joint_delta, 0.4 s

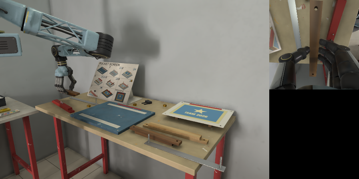R joints 2 108 80 112 66 -91 94, 422 455 99, 7 -4 -100, -95 -30 -6, 24, tips 0 -25 175, 30 22 178, 0 22 178, -30 23 178. Torso joints 791. Camera 168 -948 433, 48 84 -25, 86 -50 -2

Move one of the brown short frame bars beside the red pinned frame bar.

R472512465599484480668485t500527487i500484494m500485494r500484494
